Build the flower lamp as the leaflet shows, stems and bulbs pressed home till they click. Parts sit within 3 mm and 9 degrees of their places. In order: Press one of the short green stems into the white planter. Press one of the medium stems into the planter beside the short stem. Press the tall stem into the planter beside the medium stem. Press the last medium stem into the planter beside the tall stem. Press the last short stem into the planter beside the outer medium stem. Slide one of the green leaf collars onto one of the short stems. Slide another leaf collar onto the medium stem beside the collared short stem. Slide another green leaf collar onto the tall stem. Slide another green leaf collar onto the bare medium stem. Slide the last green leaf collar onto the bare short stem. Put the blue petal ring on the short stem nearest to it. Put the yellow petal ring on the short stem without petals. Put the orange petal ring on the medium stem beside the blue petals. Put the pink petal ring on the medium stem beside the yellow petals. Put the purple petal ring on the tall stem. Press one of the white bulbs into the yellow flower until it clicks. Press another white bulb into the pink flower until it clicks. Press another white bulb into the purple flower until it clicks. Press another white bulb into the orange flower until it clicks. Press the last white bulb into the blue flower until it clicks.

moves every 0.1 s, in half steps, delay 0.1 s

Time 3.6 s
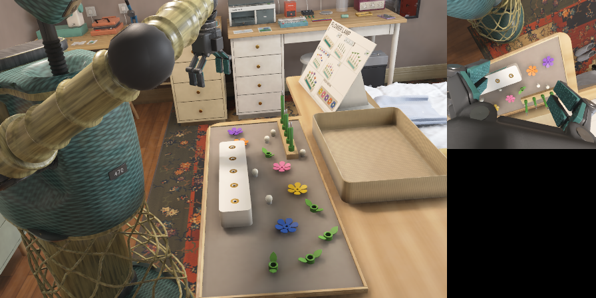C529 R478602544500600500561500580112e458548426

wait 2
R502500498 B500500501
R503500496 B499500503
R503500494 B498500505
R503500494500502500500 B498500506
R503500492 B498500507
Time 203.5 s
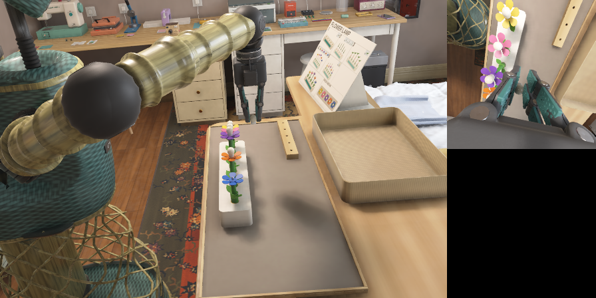C529 R507611498500600501600500503017e447555393

R482496463500462500500
R480500458500462500500
R477504456500462500500
R475506455500462500500
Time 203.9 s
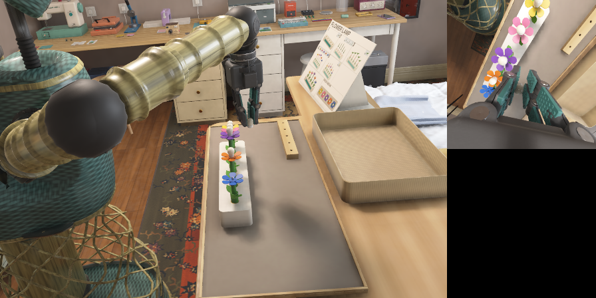C529 R503610489500600500595500532017e442559386

R475506453500462502500
R475506452498462502500
R475508452498462500500
R474510449500462500500
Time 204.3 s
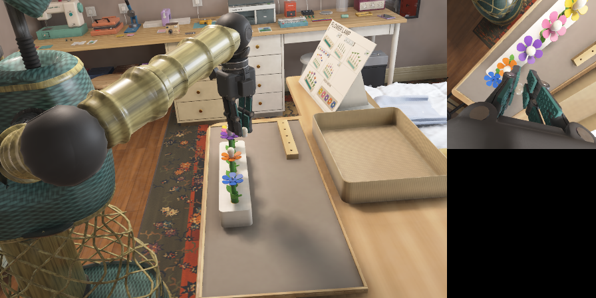C529 R497612479500600500582500558017e436565377

R472510445500462502500
R472514445500462502500
R475518452500462500500e464540462
R478522458498462500500e469540467
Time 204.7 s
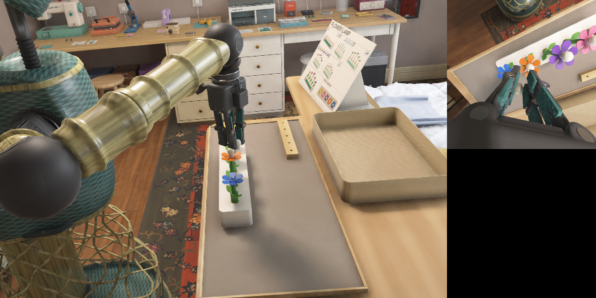C529 R492614467500600501561500579017e427572367

R481528465498462500500
R486534475500464500500
R490534484500468500500
R495526493500476502500
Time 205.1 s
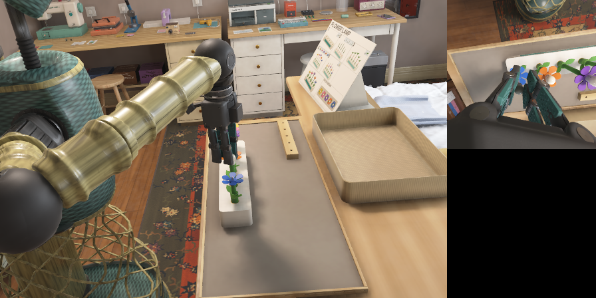C529 R488620459500600500537499593017e421580361

R498518498498484500500
R500508500
R500502502500498500500
hold
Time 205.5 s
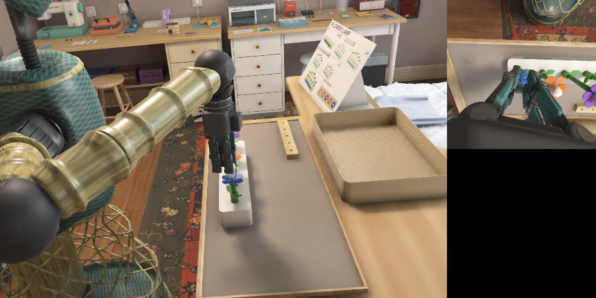C529 R487625458500600500524500597017e420582360

hold
hold
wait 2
R500510500
R498520502
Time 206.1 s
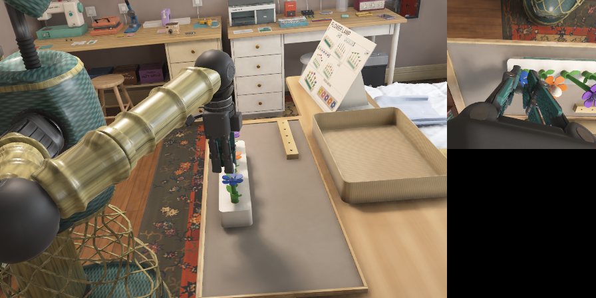C529 R487625458500600500524500597017e420582360

R498522502
R500520500
R500512502
hold
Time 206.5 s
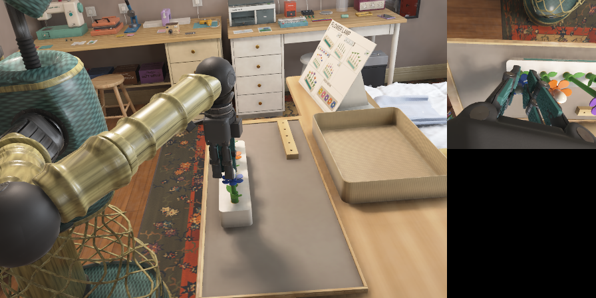C529 R487629458500600500524500597017e420583359

hold
hold
R500510500
R500520500
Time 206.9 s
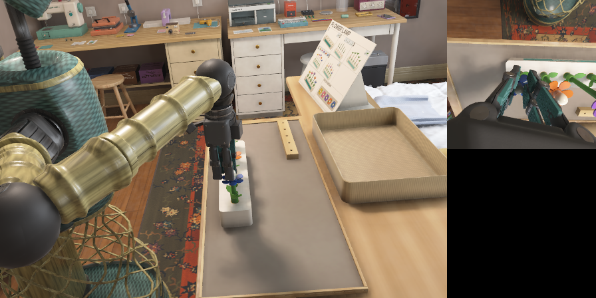C529 R487630458500600500524500597017e420583359

R500520500
R500516500
R500506500
R500496500
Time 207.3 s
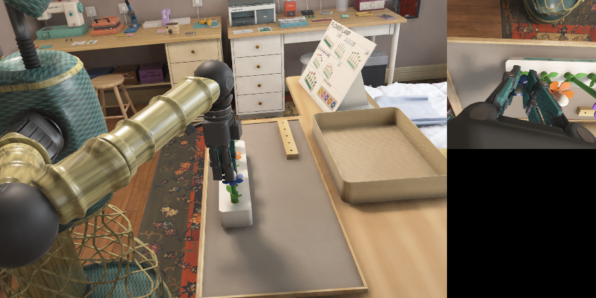C529 R487630458501600500524500597017e420584359

R500494500
hold
hold
R498498500
R498500500500500500513
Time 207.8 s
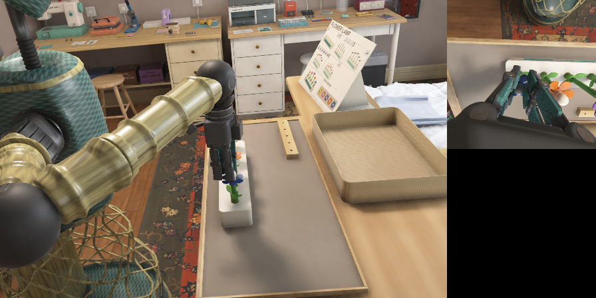C529 R487630458500600500524500597017e420584359

hold
hold
R500500502
hold
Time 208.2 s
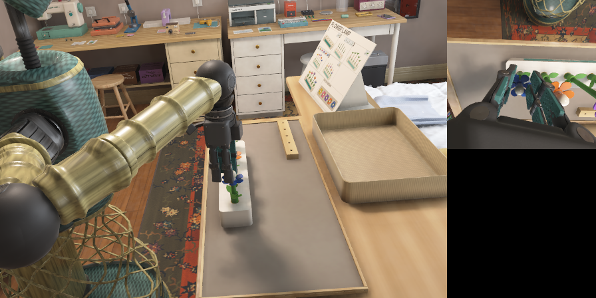C529 R487630458500600500524500597030e420584359

hold
hold
R500472500500500500503
R500440502500500500526
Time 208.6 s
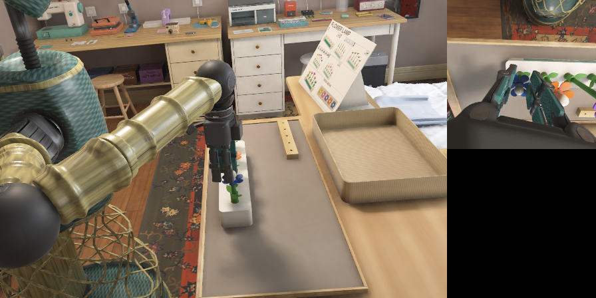C529 R487630458499600500524500597030e420584359

R493416503
R484408501498500500533e495474505
R459418502
R439434500500500500523
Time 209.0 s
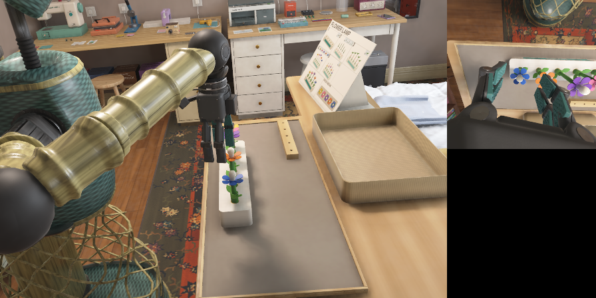C529 R484612458500600500524500597077e419578360

R437456500
R447476500
R471492502
hold
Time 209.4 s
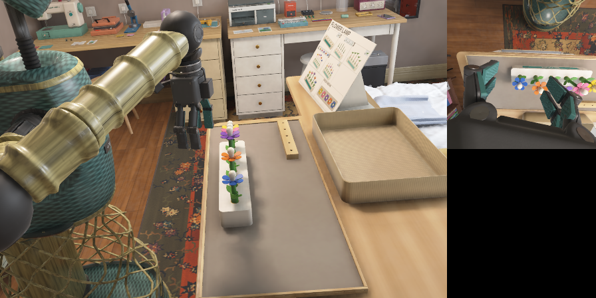C529 R472604458501600500524500597090e413576358

hold
hold
hold
hold
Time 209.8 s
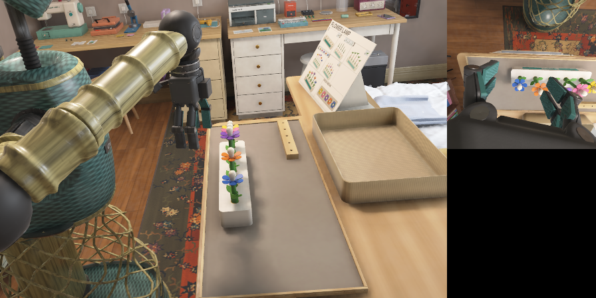C529 R472604458500600500524500597090e412576358

hold
hold
hold
hold
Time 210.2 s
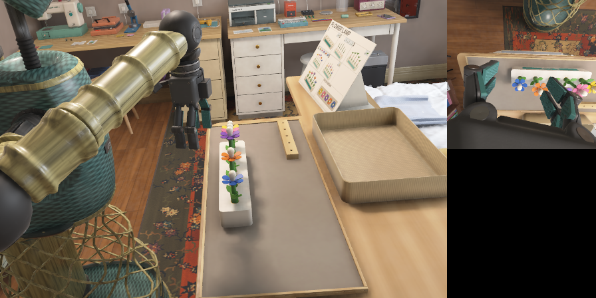C529 R472604458500600500524500597090e412576358

hold
hold
hold
hold
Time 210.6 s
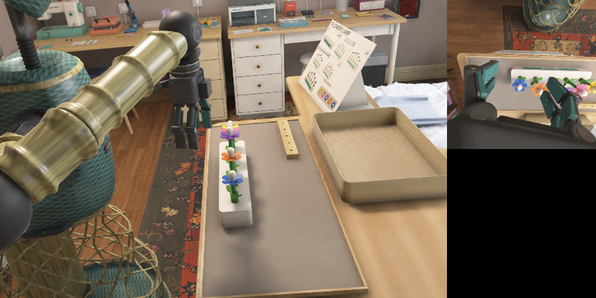C529 R472604458500600500524500597090e412576358

done
